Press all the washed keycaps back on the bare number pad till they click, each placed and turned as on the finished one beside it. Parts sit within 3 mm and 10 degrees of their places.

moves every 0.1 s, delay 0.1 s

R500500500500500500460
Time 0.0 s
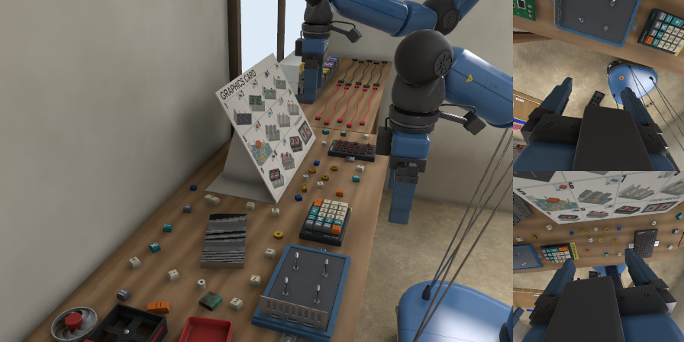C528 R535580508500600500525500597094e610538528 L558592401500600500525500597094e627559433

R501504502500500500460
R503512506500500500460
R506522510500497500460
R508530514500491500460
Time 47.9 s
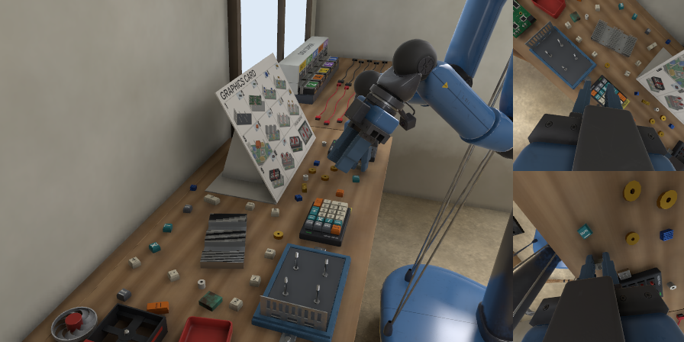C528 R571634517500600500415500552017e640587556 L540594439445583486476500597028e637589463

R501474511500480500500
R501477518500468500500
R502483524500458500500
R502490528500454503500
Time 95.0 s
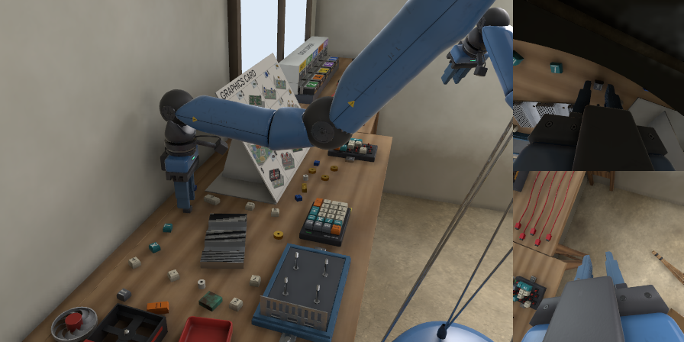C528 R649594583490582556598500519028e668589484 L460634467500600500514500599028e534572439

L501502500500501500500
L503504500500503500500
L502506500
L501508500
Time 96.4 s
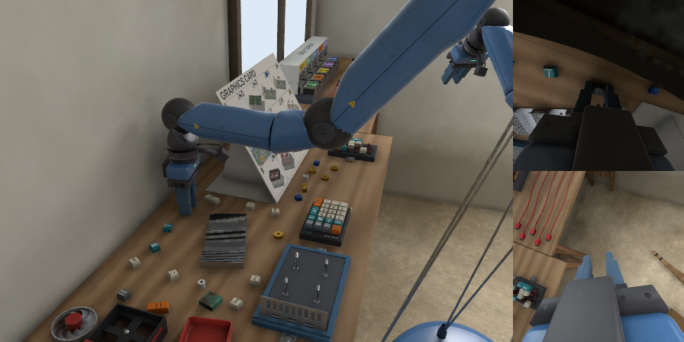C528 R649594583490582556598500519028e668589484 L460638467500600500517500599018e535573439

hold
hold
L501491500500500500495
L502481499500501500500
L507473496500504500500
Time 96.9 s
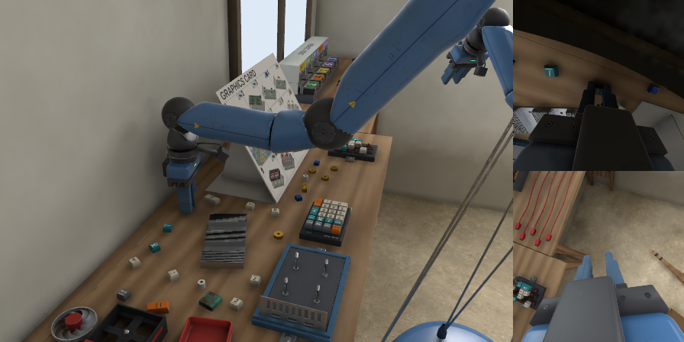C528 R649594583490583556598500519028e668589484 L460636467500600500517500599017e535573439

L515469492500508500500
L530474486500513500500
L544484481500517499500
L554493481500519499500
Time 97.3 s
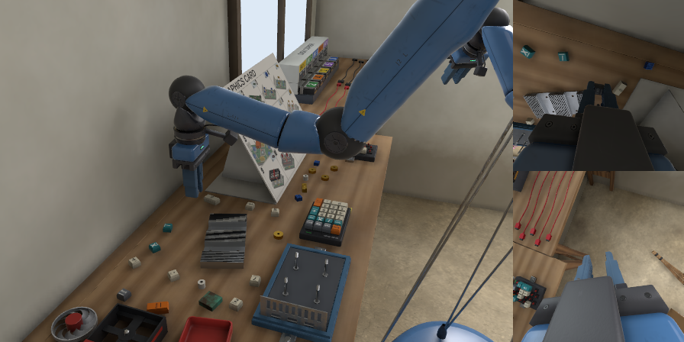C528 R649594583490583556598500519028e668589484 L470624463499600500532500595017e547580434

L560498485500519500500
L562500494500519502500
L561501504501519503500
L559501516501519502500
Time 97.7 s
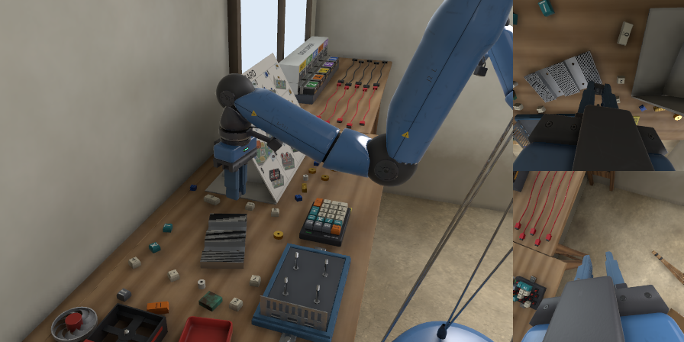C528 R649594583490582556598500519028e668589484 L493623458497600501555501584017e565587428

L556501526501519501500
L550501536500518500500
L544501544500518499500
L539501550501519499500
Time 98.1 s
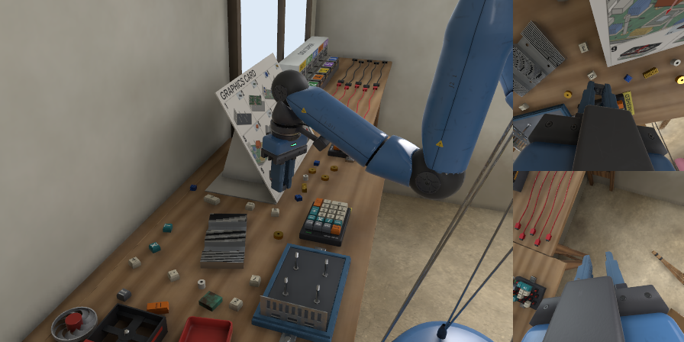C528 R650594583490582556598500519028e668589484 L519623472495600502578502562017e581589422

L534501553501519499500
L530501555500519499500
L528500557500519499500
L526500558498519498500
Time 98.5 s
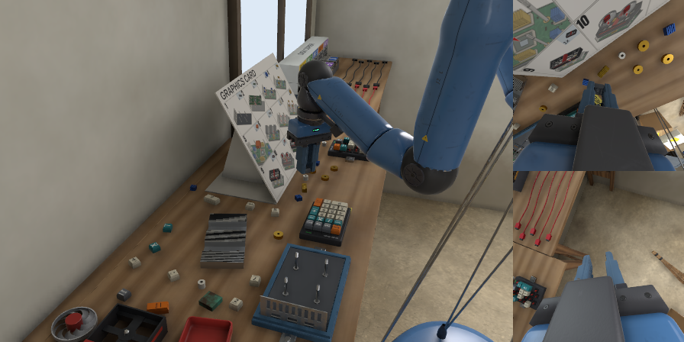C528 R649594583490582556598500519028e668589484 L534623495497600503593502537017e577588431

L525500559497519497500
L525500559498519498500
L524500559499519499500
L525499559500519500500
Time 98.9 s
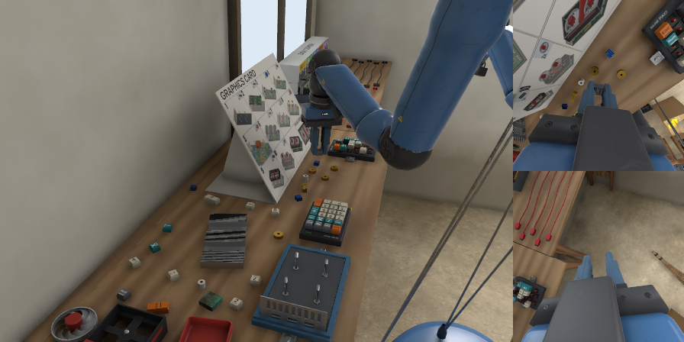C528 R649594583490583556598500519028e668589484 L545623520500600499600500509017e572583451

L527499556501519500500
L527502549501518500500
L526504540501518500500
L520507527501515500500
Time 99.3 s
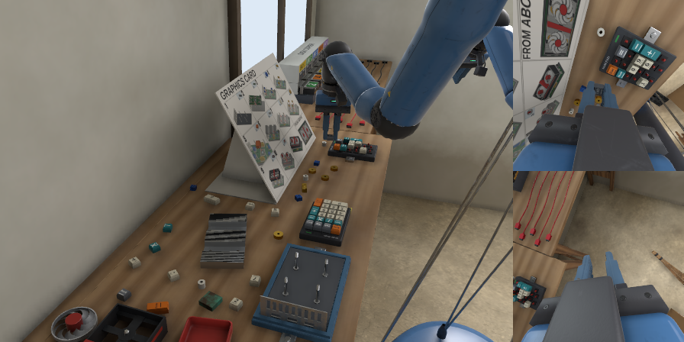C528 R649594583490583556598500519028e668589484 L556624543500600499598500481017e574575468

L513509515501511499500
L507508506
L502506502
hold
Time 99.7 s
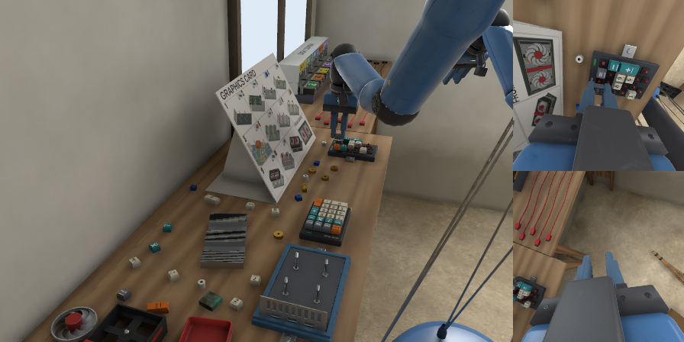C528 R649594583490583556598500519028e668589484 L561627549500600500595500468017e575573470

L500501500
hold
hold
hold
L501504500
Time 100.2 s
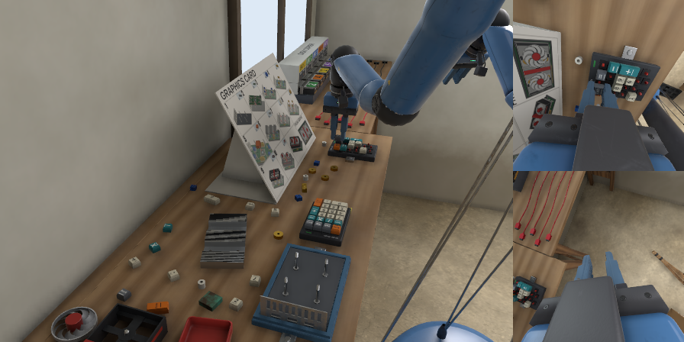C528 R649594583490583556598500519028e668589484 L561628549500600500595500468017e574573470

L502507501500501501500
L502506501
L501504500500500500510
L500503499500500500504
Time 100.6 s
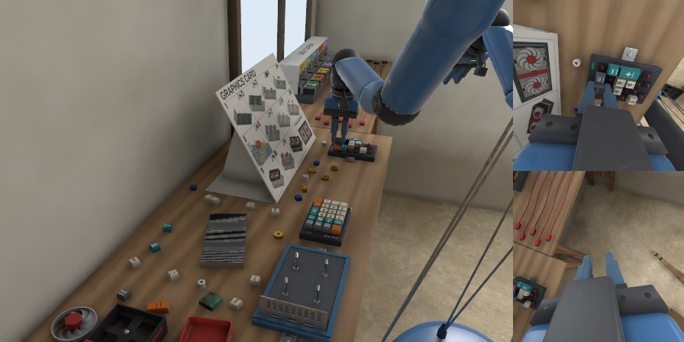C528 R649594583490583556598500519028e668589484 L561631549500600500595500468017e575573471

L500501500500500500500
L500500500
hold
hold
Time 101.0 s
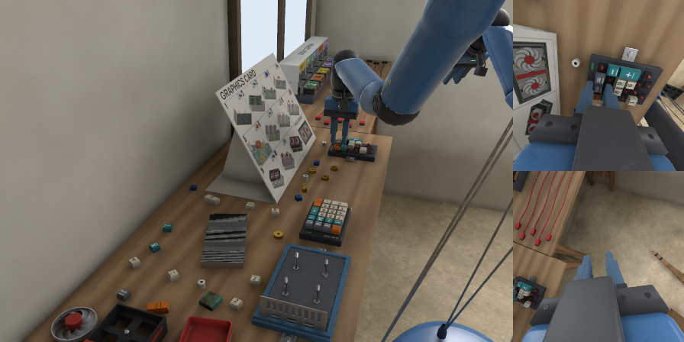C528 R649594583490582556598500519028e668589484 L561631549500600500595500468021e575573471

hold
L498498500
L496496501
L493496503501500501500
L490499504501500502500
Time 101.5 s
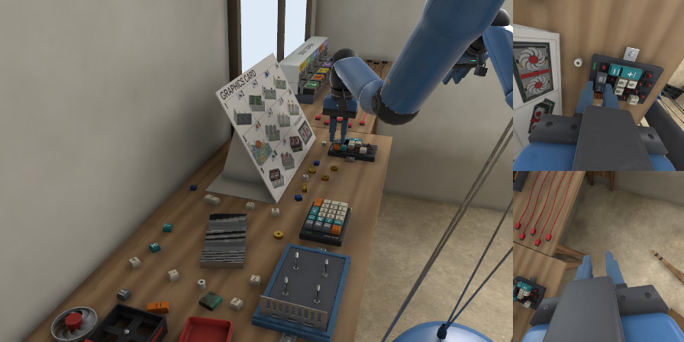C528 R649594583490583556598500519028e668589484 L560630550500600500595501468021e575573471

L493506502500500502500
L498512501
L500515499
L500519499
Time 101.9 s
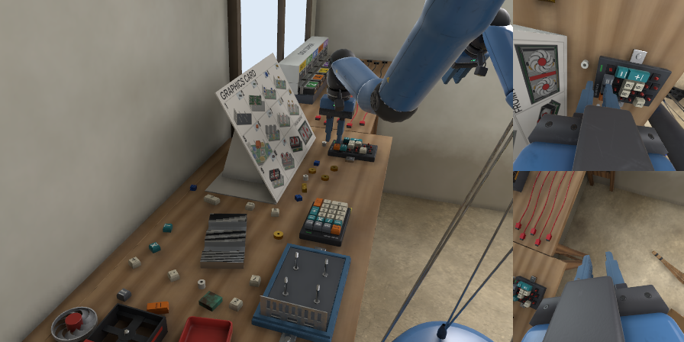C528 R650594582489582556598500519028e668589484 L558631551498600501595503468021e574572472

L500520499
hold
hold
L500501499499500500500
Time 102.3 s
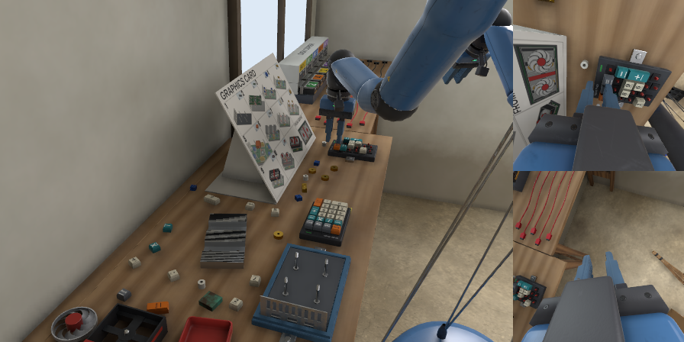C528 R650594582489582556598500519028e668589484 L558631551498600501595502467021e573572473

L500484497499499499507
L497469492500496499500
L493466480500493500500
L487476464500489500500
